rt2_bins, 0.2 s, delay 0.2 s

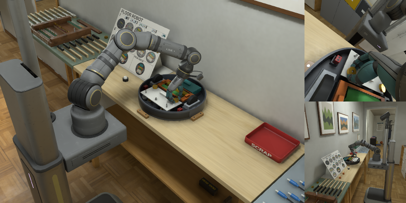R 468 -80 69, 14 -4 -99, -95 27 -14, 18, tips 13 23 104, 20 54 105, 5 53 105. Base. Camera -392 -912 922, 53 61 -59, 76 -65 1

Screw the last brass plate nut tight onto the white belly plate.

0 128 128 128 128 128 139 190 128 125 129 128 131 128 128 130 129 128 128 128
